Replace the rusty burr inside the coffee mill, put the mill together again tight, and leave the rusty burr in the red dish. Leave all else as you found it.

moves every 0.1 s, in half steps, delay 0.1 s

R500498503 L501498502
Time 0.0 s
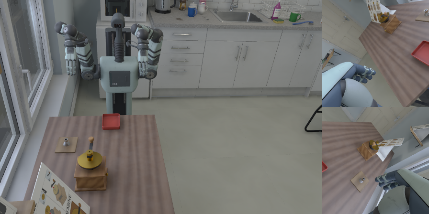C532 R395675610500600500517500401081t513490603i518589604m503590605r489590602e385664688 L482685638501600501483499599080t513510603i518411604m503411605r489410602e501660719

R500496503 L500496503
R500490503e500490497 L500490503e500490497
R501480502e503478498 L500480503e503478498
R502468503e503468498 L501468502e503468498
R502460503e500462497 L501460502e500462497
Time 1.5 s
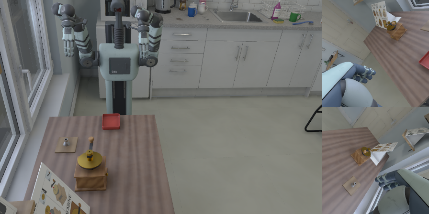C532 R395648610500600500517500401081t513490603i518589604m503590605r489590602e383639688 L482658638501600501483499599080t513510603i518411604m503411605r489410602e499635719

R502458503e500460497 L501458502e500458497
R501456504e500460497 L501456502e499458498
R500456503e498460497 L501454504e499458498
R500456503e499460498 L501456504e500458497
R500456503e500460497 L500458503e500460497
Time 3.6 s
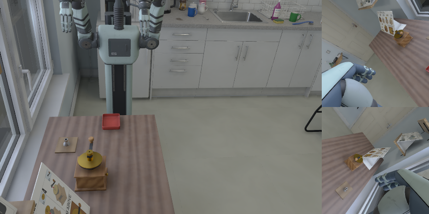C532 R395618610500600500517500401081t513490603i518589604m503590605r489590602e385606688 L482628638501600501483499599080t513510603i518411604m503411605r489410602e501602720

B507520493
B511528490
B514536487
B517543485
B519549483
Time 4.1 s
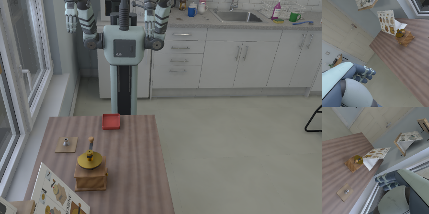C532 R403618609500600500514500401081t513490603i518589604m503590605r489590602e396606687 L491628634501600501486499599080t513510603i518411604m503411605r489410602e513602715

B521553481
B523558480
B525561479
B526564477
B526566476
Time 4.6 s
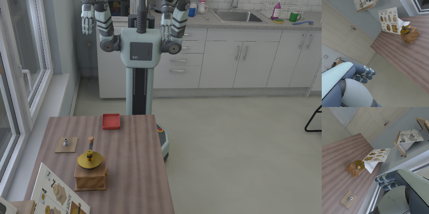C532 R424618605500600500507500400081t513490603i518589604m503590605r489590602e422606683 L514628623501600501493499600080t513510603i518411604m503411605r489410602e541602702

B526566477
B526565477
B526563478
B524560479
B522556480
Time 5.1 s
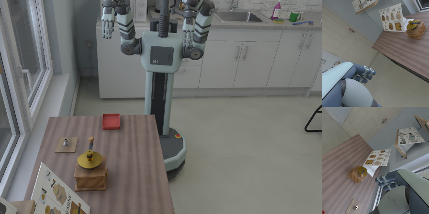C532 R450618597500600500498500400081t513490603i518589604m503590605r489590602e454606676 L540628608501600501502499600080t513510603i518411604m503411605r489410602e573602685

B520551482
B519546484
B516540486
B513533488
B509525491
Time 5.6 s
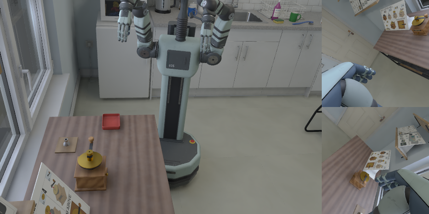C532 R468618590500600500492500400081t513490603i518589604m503590605r489590602e477606668 L560628595501600501509499600080t513510603i518411604m503411605r489410602e597602669

B506517494
B503508497
B504505498
B508511495
B516523491
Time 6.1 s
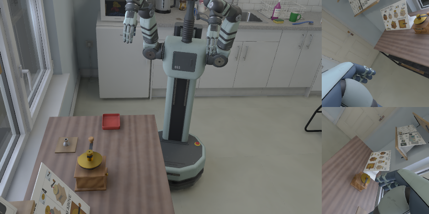C532 R473617588500600500490500401081t513490603i518589604m503590605r489590602e484606666 L565627591501600501511499599080t513510603i518411604m503411605r489410602e604602664

B524534487
B530542484
B534547481
B537550480
B536549480
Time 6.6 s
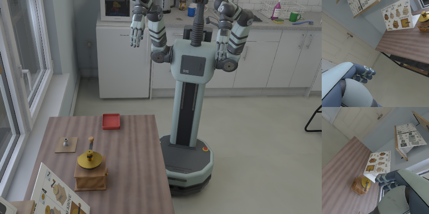C532 R485618576500600500485500401081t513490603i518589604m503590605r489590602e499606653 L576628574500600501516499599080t513510603i518411604m503411605r489410602e619602646

B533545481
B528539484
B522531488
B515520492
B507509496
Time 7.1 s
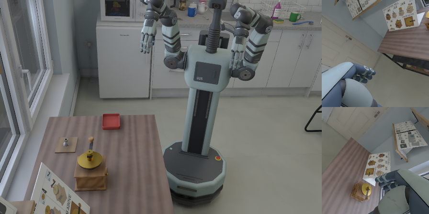C532 R497618561500600500478500402081t513490603i518589604m503590605r489590602e516606638 L588628553501600501522499598080t513510603i518411604m503411605r489410602e635602623

B503503498
B506503497
B513507495
B519512493
B525515491
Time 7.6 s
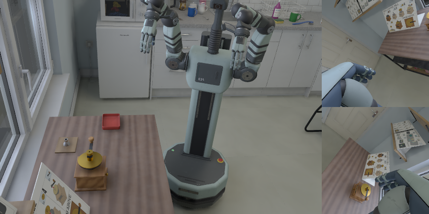C532 R496617560500600499477499403081t513490603i518589604m503590605r489590602e518606634 L587627551501600500524500597080t513510603i518411604m503411605r489410602e637602617

B530518489
B535521487
B540523485
B544525483
B548528482
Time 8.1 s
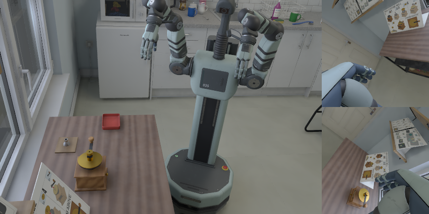C532 R498618543500600500473500404081t513490603i518589604m503590605r489590602e522606617 L589627530501600500528499596080t513510603i518411604m503411605r489410602e641602595

B551530481
B555532479
B557533478
B559534478
B560534477
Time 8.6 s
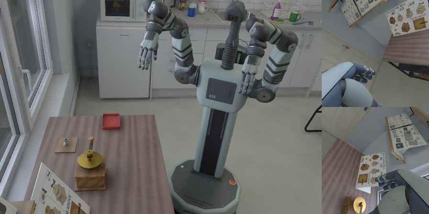C532 R498618519500600500465500406081t513490603i518589604m503590605r489590602e528606591 L587628499501600500535499594080t513510603i518411604m503411605r489410602e644602560

B561535477
B561535477
B561535477
B560534477
B559534477
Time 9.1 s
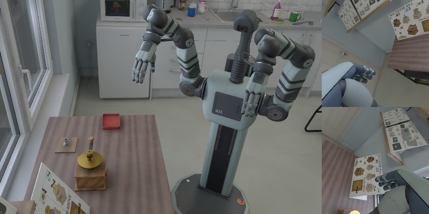C532 R496618490500600500457500409081t513490603i518589604m503590605r489590602e532606560 L583628463501600500543499590080t513510603i518411604m503411605r489410602e645602520

B557533478
B554531480
B551530481
B547528482
B543525483
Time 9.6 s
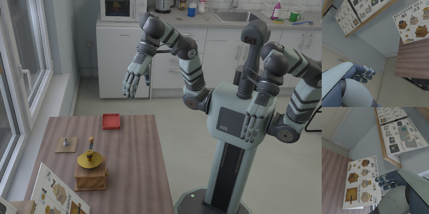C532 R491618464500600500450500413081t513490603i518589604m503590605r489590602e533606532 L576628430501600500550499587080t513510603i518411604m503411605r489410602e642602482

B539523485
B535520487
B530517489
B524514491
B518511493
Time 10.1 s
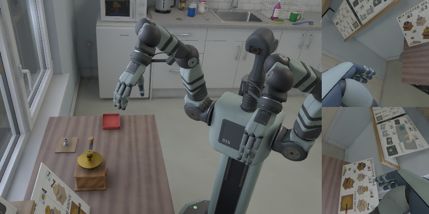C532 R487618447500600500446500416081t513490603i518589604m503590605r489590602e532606512 L570628408501600500554499584080t513510603i518411604m503411605r489410602e639602457

B513508495
B507505497
hold
hold
hold
